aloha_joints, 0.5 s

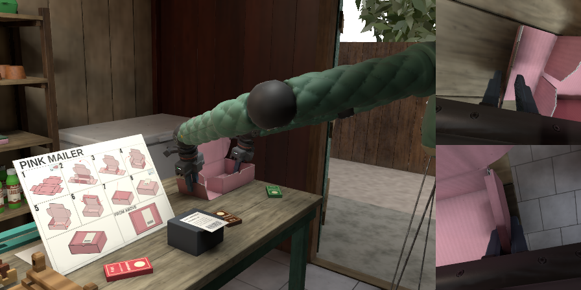R joints 64 17 -84 80 -130 78 69, 862 53 20, 28 -2 -96, -6 -100 1, 9. L joints 74 50 -95 80 95 -61 24, 862 368 45, 4 -26 -96, -4 -96 26, 22. Torso joints 771. Base. Camera 24 1490 538, 53 -81 -23, -83 -55 2
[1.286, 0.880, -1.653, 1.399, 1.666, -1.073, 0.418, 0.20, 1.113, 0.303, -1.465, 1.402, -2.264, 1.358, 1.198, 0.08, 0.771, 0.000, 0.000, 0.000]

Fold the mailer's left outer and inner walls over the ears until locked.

[1.286, 0.881, -1.657, 1.399, 1.660, -1.061, 0.421, 0.00, 1.108, 0.300, -1.466, 1.392, -2.262, 1.351, 1.195, 0.00, 0.771, 0.000, 0.000, 0.000]
